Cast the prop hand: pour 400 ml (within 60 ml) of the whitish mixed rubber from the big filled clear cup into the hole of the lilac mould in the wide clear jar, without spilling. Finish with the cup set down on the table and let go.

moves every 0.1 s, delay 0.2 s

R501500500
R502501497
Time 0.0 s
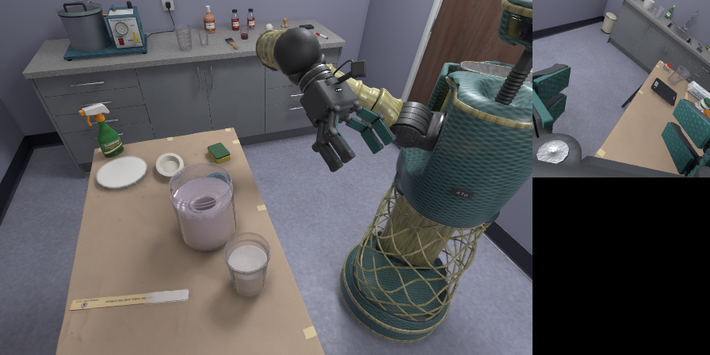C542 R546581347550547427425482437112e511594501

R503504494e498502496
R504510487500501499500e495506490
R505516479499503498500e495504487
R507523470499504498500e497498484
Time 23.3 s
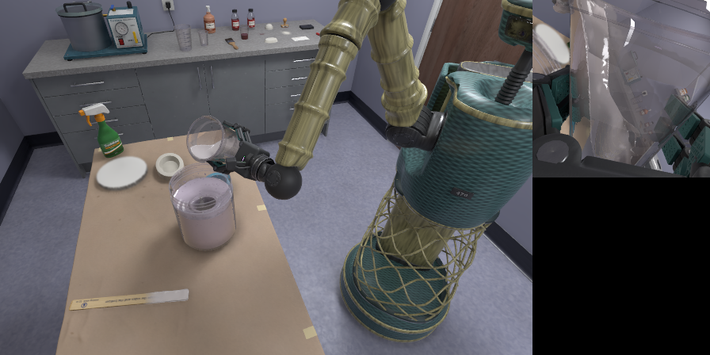C542 R473624413430508571543425551097e563534440

hold
hold
R501498500499500501500
R501498500497500502500
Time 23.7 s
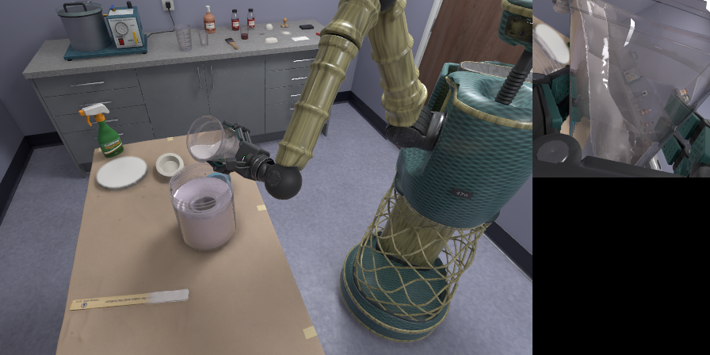C542 R473624413430508571543425551097e563534440

R500499499496500503500
R500499499494500505500
R499498498492500507500
R499497497490500509500
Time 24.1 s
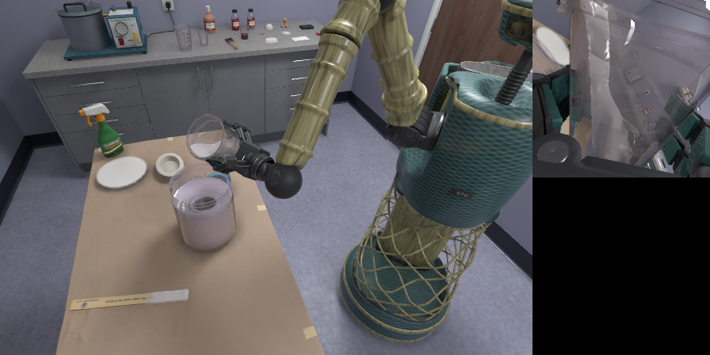C542 R473624413430509571545429553096e563534441

R498496495488500511500
R497495492487499511500
R496493487487499512500
R495491481487499512500
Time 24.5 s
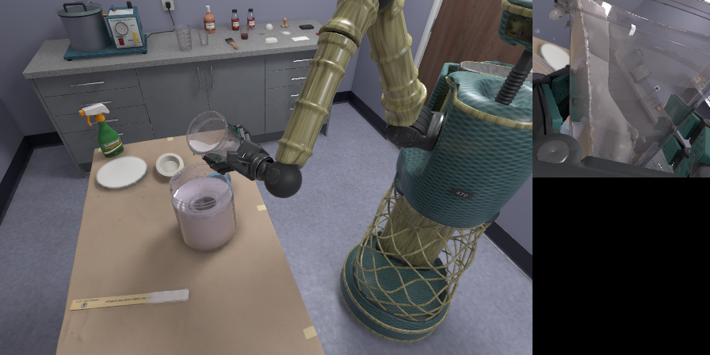C542 R472623412429510570554444563096e563534442

R495490471486499512500
R494489462486498512500
R493489454488497510500
R491491450489495509500
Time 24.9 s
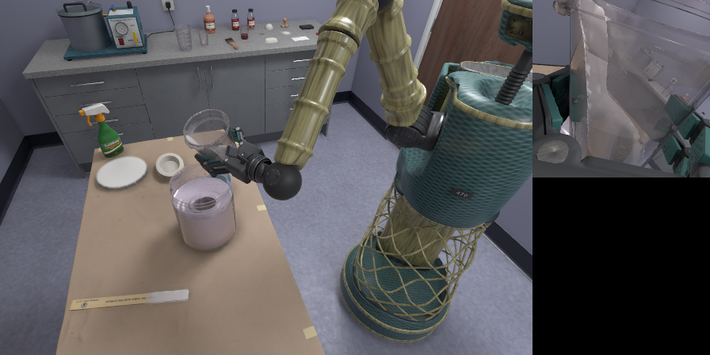C542 R470620403426512567561469573096e562535441

R490495448490493508500
R490499447492492507500
R490504447494490505500
R490508448496488503500
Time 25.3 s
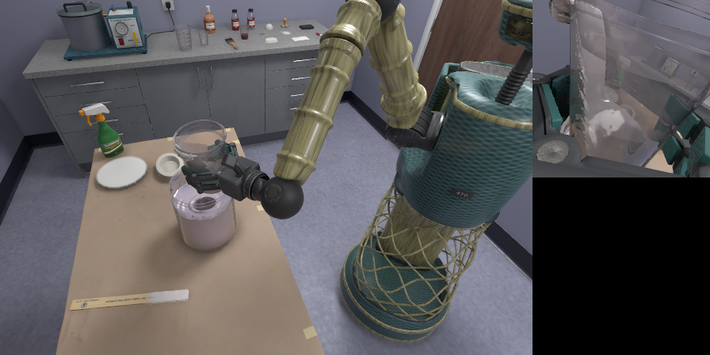C542 R466617382421512560560491580096e561539431

R489513450498487501500
R489518451499486500500
R488523452500485500500
R488527455501485500500
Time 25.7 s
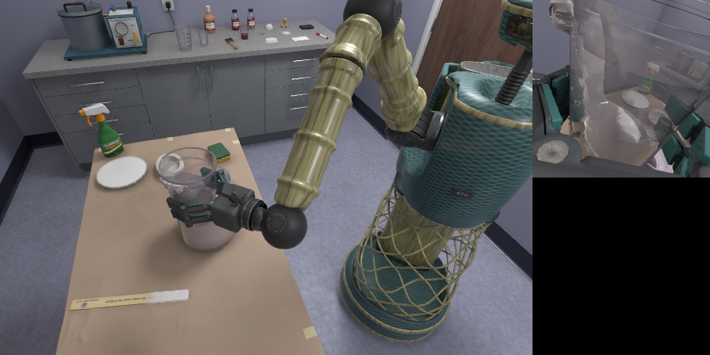C542 R461620360412512547547500588096e558545420

R487531458501485500500
R487534461500485500500
R488537463500486500500
R488540466501487499500e490525479
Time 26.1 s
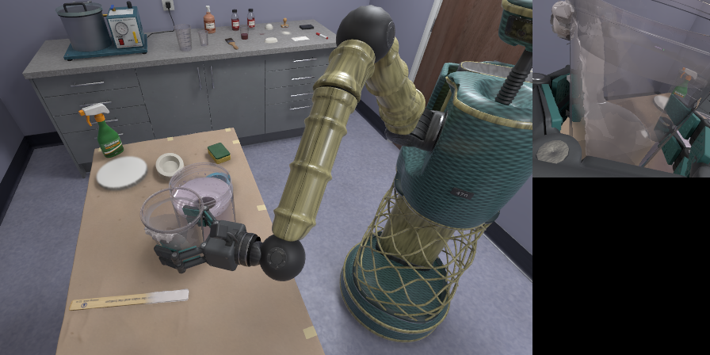C542 R455634338404512525525500597096e553557408

R488542469501489499500
R490544472500490500500
R490546476500492500500
R491547480501494500500
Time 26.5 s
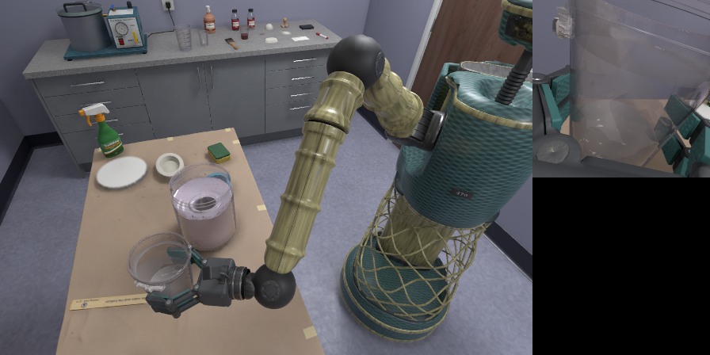C542 R450649325401512511511500599096e549565401

R493545484
R496540489e495531480
R498533494
R500525497
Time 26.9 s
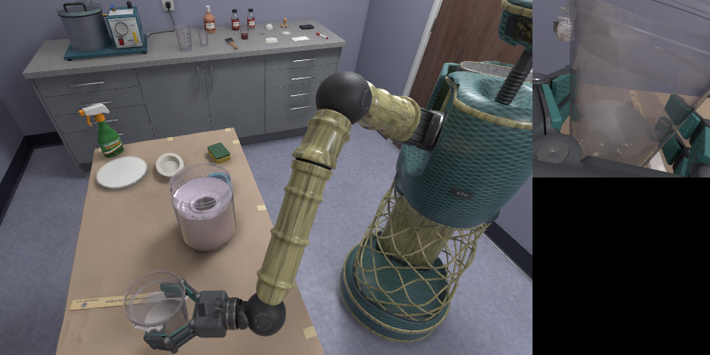C542 R445671315401512503503500600096e544584390

R500516499
R501510500
R501503500
R501500500
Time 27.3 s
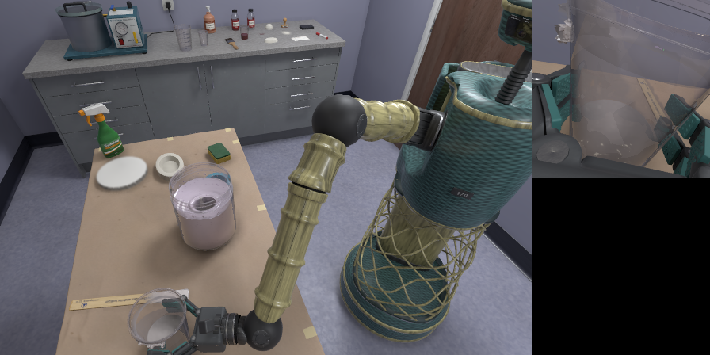C542 R445681313401512502502500600096e543589387

hold
hold
R501500500500500500515
hold
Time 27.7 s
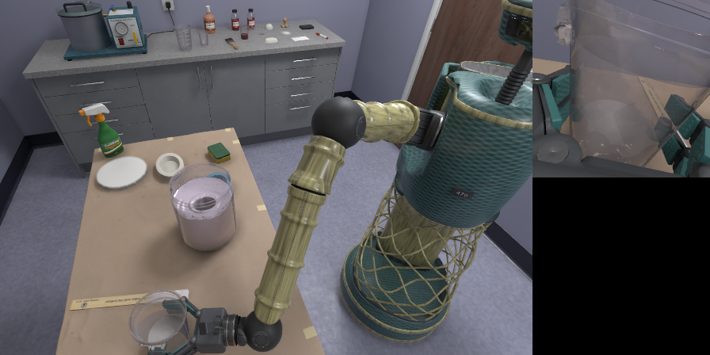C542 R445682313401512502502500600096e543590387

hold
hold
hold
R503499500
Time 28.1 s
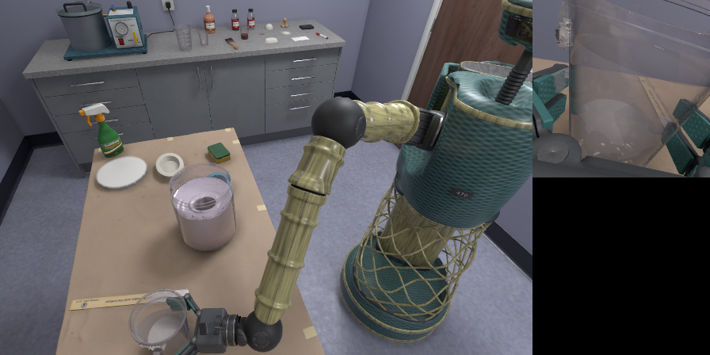C542 R445682313401512502502500600111e543590386

R508499500
R517497499
R526495499
R535490499500500499500
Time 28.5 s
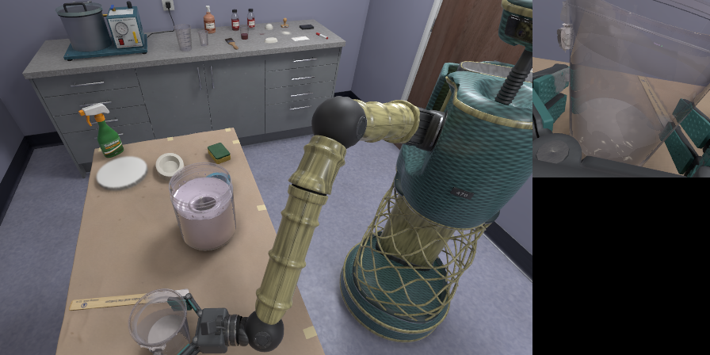C542 R446682313401512502502500600111e543590386

R542487499500500497500e516475502
R541484499500501491500e513470510
R534483499499501485500e505469521
R524481501499501482500
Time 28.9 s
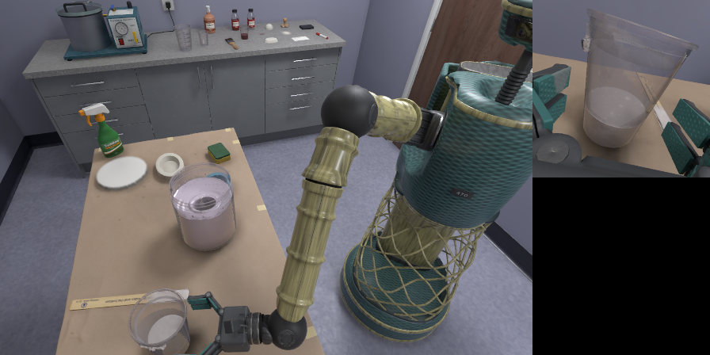C542 R460679313401514502501500600111e549582387

R518480501500501482500
R515478499500500484500
R512476498499500488500
R508479500499500492500
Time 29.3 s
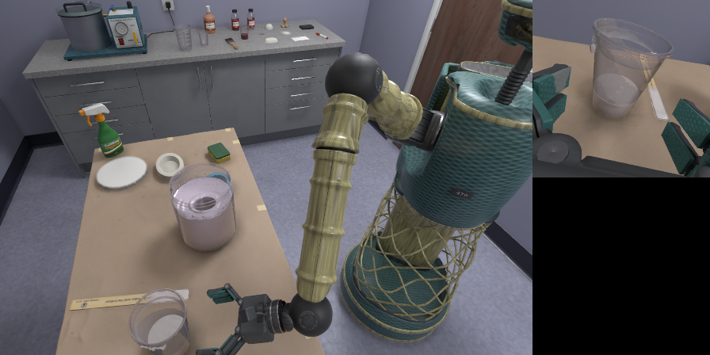C542 R472671313407537502503500600111e549569397

R504485500500500496500
R501492500
hold
hold
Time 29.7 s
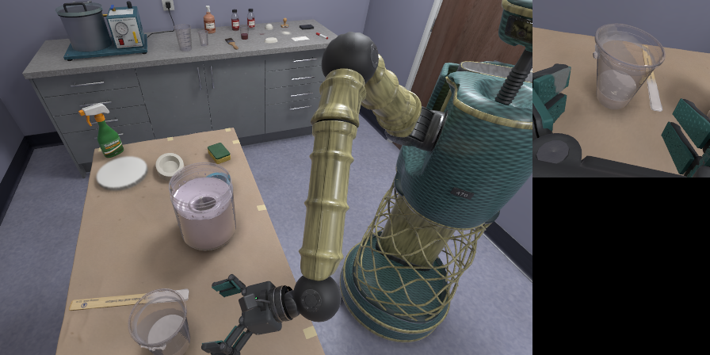C542 R476663313413548502502500600111e548563406

hold
hold
hold
R500500500
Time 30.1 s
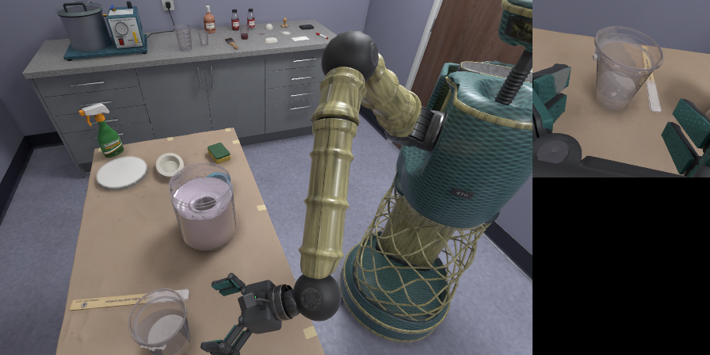C542 R476662313413548502502500600111e548563406

hold
R500500500
hold
hold
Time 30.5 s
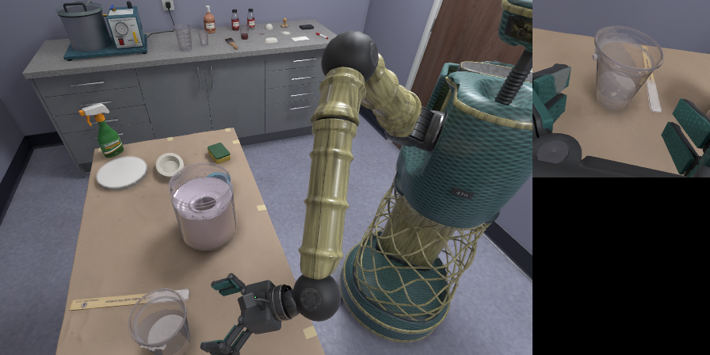C542 R476662313413548502502500600111e548563406

hold
hold
hold
hold
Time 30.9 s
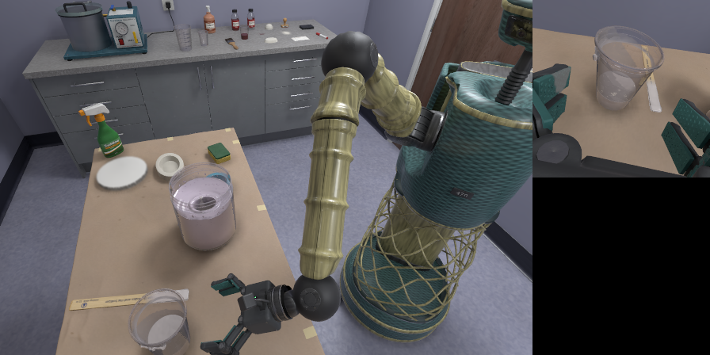C542 R476662312413548502502500600111e548563406

hold
hold
hold
hold
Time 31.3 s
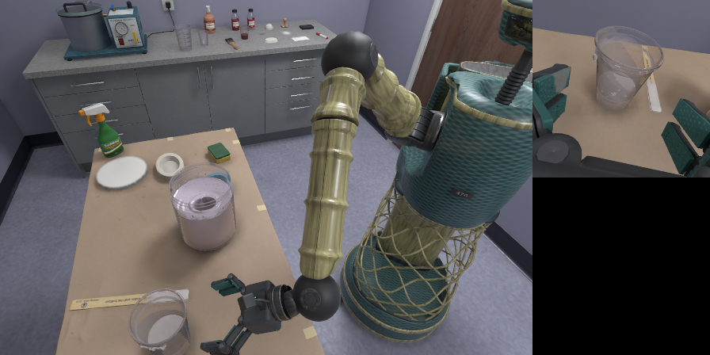C542 R476662312413548502502500600111e548563406

hold
hold
hold
hold
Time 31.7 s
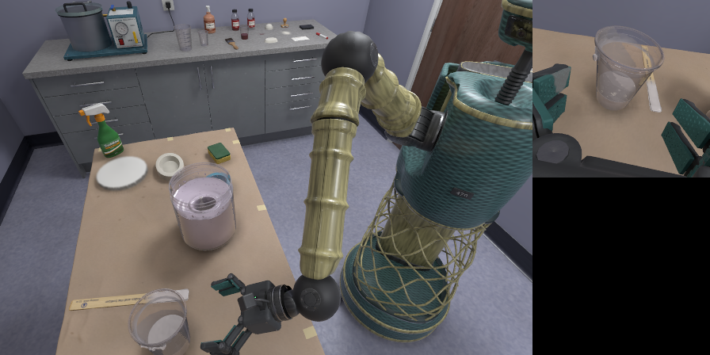C542 R476662312413548502502500600111e548563406

hold
hold
hold
hold
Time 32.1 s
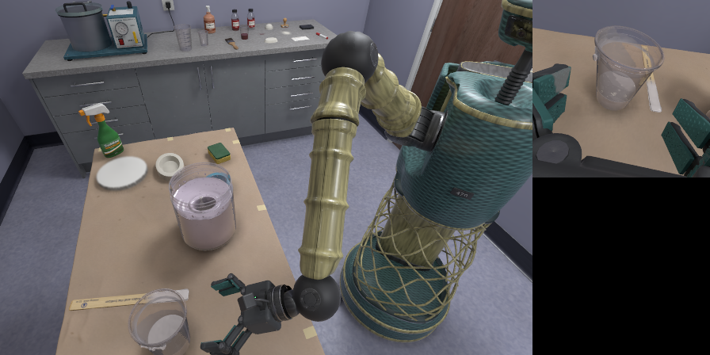C542 R476662312413548502502500600111e548563406

done
